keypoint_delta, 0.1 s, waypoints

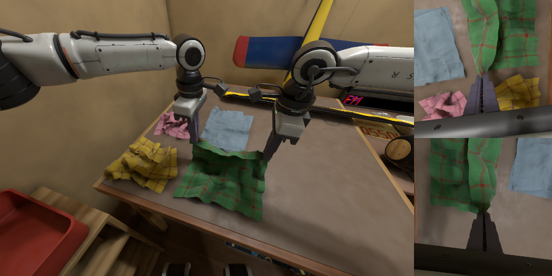R 187 338 266, 0 100 1, 30 -1 95, 3. L -43 338 339, 0 100 0, -30 0 -95, 3. Base. Head 0 45. Camera 1229, 0 71 71, 100 0 0

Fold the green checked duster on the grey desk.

R493503475502500504499500496 L492502470501501497503501506 B500500500 E501500
